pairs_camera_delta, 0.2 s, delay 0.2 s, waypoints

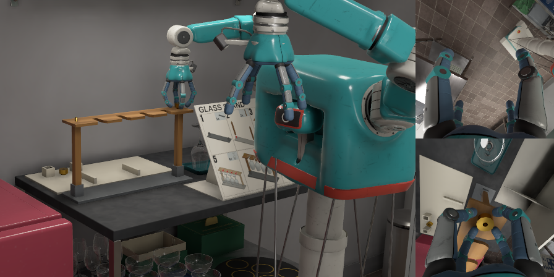R -92 -110 2209, -2 97 23, 29 22 -93, 40, tips 0 -27 123, 27 0 123, 0 27 123, -27 0 123. L 102 -57 1204, -3 97 23, -43 -22 87, 126, tips 0 73 123, 73 0 123, 0 -73 123, -73 0 123. Base. Camera 656, 3 -97 -23

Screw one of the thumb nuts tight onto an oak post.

R: position x=+0 y=+0 z=+0 rotation rx=+1.4 ry=-54.4 rz=-12.5 grip=-3 thumb thumb_x=+0 thumb_y=+3 thumb_z=+0 index index_x=-3 index_y=+0 index_z=+0 middle middle_x=+0 middle_y=-3 middle_z=+0 ring ring_x=+3 ring_y=+0 ring_z=+0 | L: position x=+0 y=+0 z=+0 rotation rx=-0.1 ry=+0.0 rz=-0.1 | base forward=+0 left=+0 turn_left=+0.0
